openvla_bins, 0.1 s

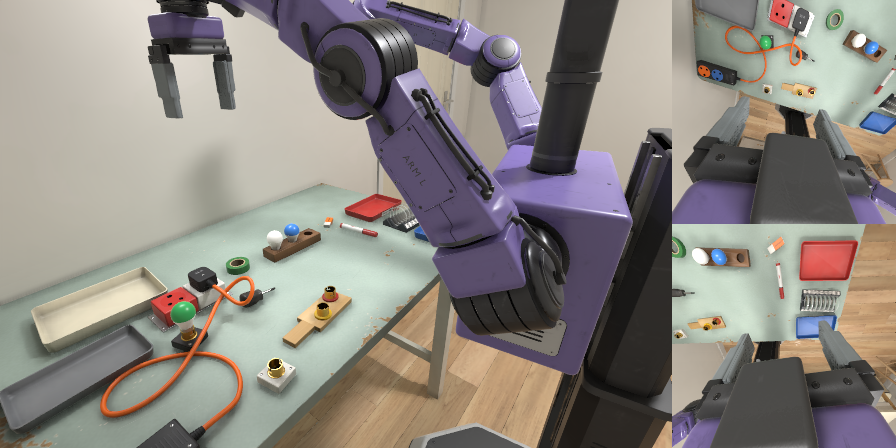R 81 -338 963, 3 90 43, 53 -38 76, 94. L -212 -188 557, 3 90 42, 52 -38 76, 94. Base. Camera 511, -3 -90 -43

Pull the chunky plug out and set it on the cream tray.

128 128 128 128 128 128 255 128 128 128 128 128 128 255 150 128 124
